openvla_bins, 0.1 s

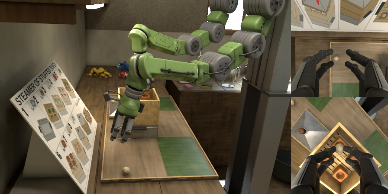R -12 -39 1222, 5 89 45, 78 24 -58, 16, tips 18 -15 147, 18 17 147, -18 24 146, -18 -23 146. L -94 130 895, -34 89 29, -10 -34 94, 31, tips 18 24 147, 18 -24 147, -18 -23 147, -18 23 147. Base. Camera 1369, 4 -94 -34

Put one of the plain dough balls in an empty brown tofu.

128 133 130 128 128 128 3 128 128 128 128 128 128 128 128 128 128 128 128 128 128 128 128 128 128 64 128 128 128 128 128 128 128 128 128 128 128 128 128 128 128
